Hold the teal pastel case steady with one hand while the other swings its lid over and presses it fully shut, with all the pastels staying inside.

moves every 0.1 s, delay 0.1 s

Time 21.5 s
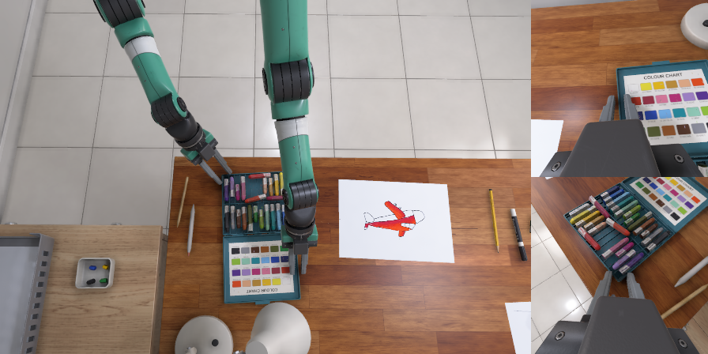C574 R480735316541583463433500426028e432654387 L528734254503579439400500495016e518649340

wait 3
L500500500500500500497
hold
hold
L501500500500500500497
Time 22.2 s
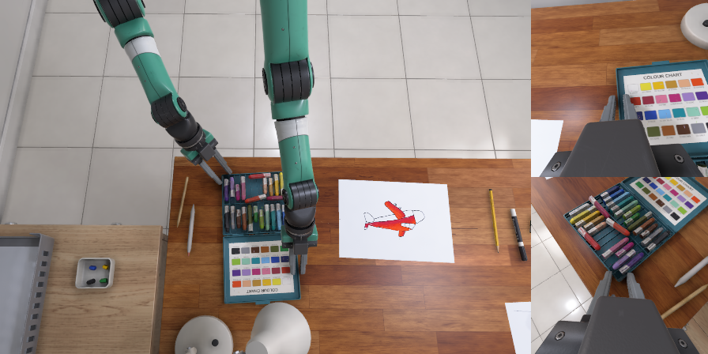C574 R480735316541583463433500426028e432654387 L528734254503580439400500495013e518649340

hold
L501500500500500500497
hold
L500500500500500500497
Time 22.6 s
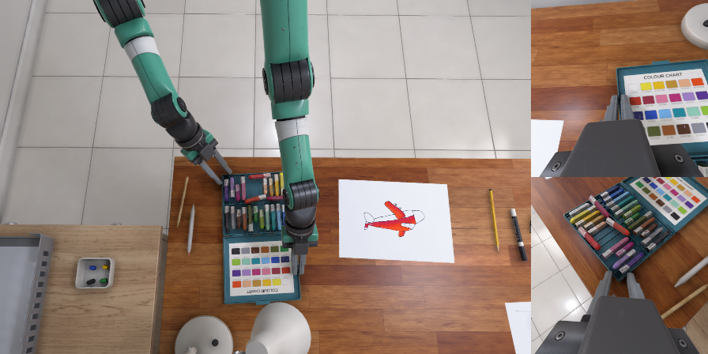C574 R480735316541583463433500426028e432654387 L528734254503580439400500495005e518649340

hold
hold
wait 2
L500496500500500500509
L500489501498500500500
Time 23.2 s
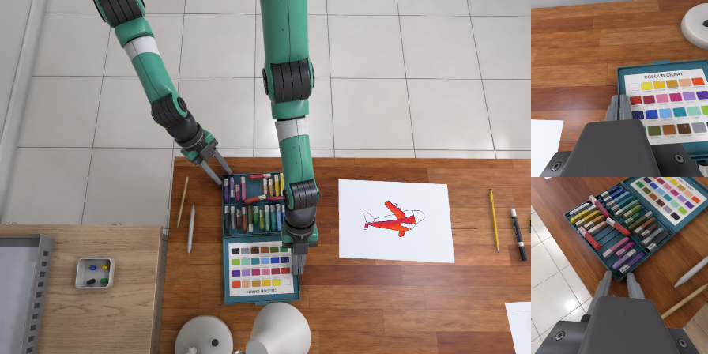C574 R480735316541583463433500426028e432654387 L528734254503580439400500495002e518649340

L500479504497500500500
L500471507495500500500
L500467513494500500500
L499466517493500500500
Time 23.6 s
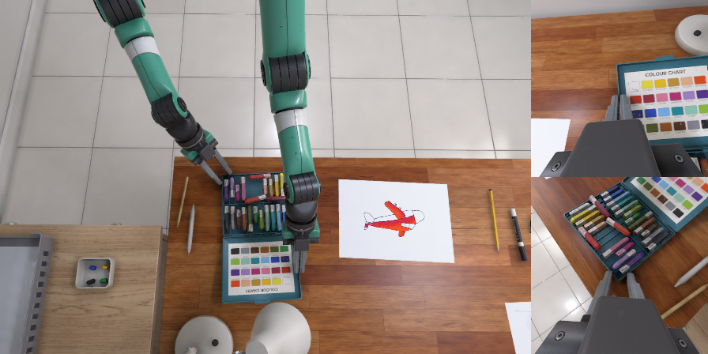C574 R480735316541583463433500426028e432654387 L528727255503577437400500495003e517653347

L499468522493500500500
L499471525493500499500
L499475529494500500500
L498480531494500500500
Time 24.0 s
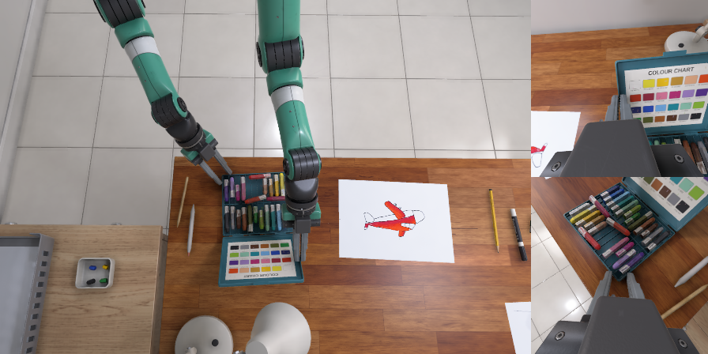C574 R480735316541583463433500426028e432654387 L528717262503572431400500495003e515659362

L498484534494500500500
L498488536494500500500
L498493537495500500500
L498498537495500500500
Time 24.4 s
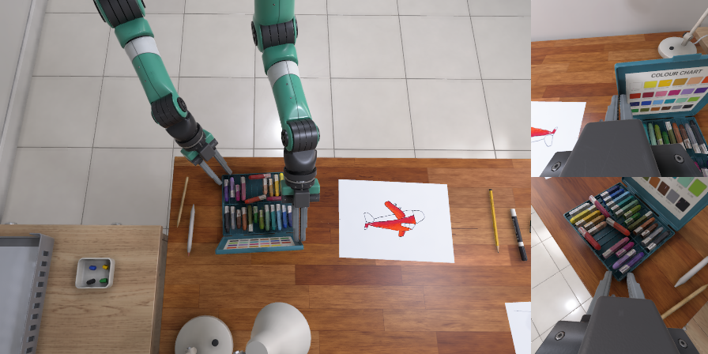C574 R480735316541583463433500426028e432654387 L527711273504567426400500495003e512661376

L498504537495500500500
L498508537495500500500
L498512534496500500500
L499513529497500499500
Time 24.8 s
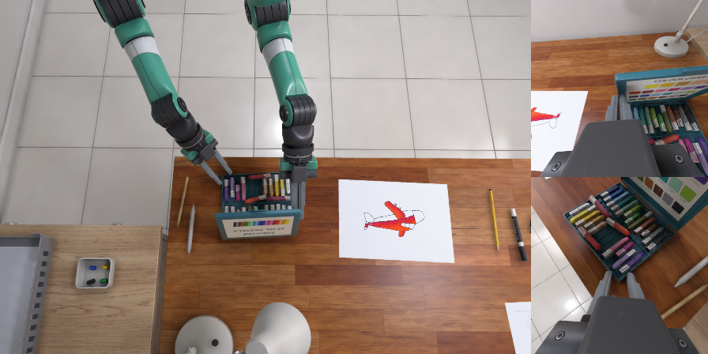C574 R480735316541583463433500426028e432654387 L527711286504562422400500495003e508660390

L499514523
L499514520499500500510
L499513519502500500500
L499513521504500501500
